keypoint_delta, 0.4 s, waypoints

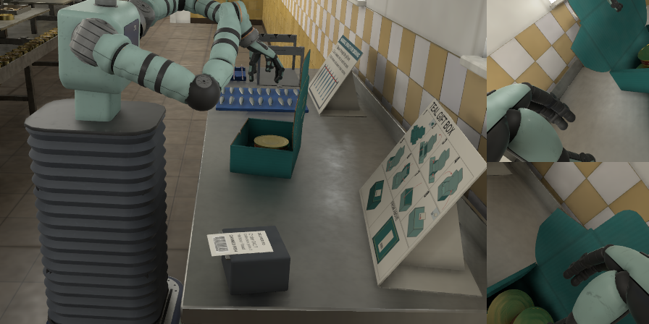R 74 383 1558, 0 100 0, 100 0 7, 60, tips 12 3 105, 17 75 105, 3 76 105. L 76 424 1851, 10 95 -29, -79 26 56, 40, tips 13 -13 105, 18 -66 105, 4 -66 105. Base. Camera 610, 1 39 92, 100 -3 0

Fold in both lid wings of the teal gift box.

R502501495494500500503500501t500500500i500500500m500500500 L501499495500501501500501500t499500500i500500500m500501500 B502484414
